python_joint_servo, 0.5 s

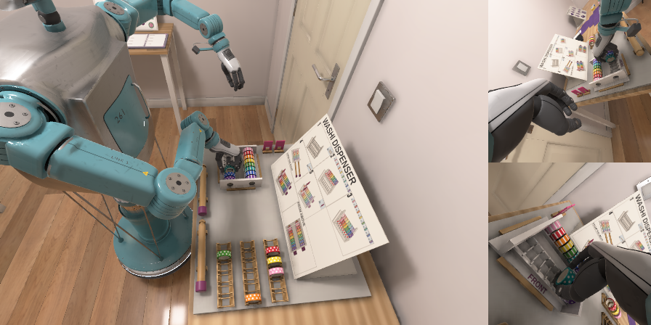R joints 65 9 -96 100 20 -96 82, 428 -6 57, 3 -26 -97, 99 12 0, 21, tips 16 22 124, 15 72 125, 6 45 63. L joints 67 84 -70 125 81 -42 -9, 430 294 215, 17 2 -99, -66 75 -9, 16, tips 16 -31 124, 24 -62 125, 6 -62 125. Torso joints 347. Base. Camera 470 -543 760, 1 63 -78, 100 2 4
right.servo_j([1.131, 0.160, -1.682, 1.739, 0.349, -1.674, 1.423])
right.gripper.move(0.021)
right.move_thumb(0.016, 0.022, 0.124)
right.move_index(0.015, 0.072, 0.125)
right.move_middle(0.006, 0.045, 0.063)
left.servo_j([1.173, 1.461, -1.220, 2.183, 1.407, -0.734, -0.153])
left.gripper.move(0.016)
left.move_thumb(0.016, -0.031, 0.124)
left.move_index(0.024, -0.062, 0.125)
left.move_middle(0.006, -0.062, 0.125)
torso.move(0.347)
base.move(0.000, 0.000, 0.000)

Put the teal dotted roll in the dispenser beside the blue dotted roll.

right.servo_j([1.121, 0.217, -1.677, 1.780, 0.341, -1.587, 1.463])
right.gripper.move(0.006)
right.move_thumb(0.017, 0.035, 0.122)
right.move_index(0.017, 0.059, 0.122)
left.servo_j([1.175, 1.462, -1.219, 2.184, 1.409, -0.736, -0.152])
left.move_thumb(0.015, -0.031, 0.124)
left.move_index(0.024, -0.063, 0.125)
left.move_middle(0.006, -0.062, 0.126)
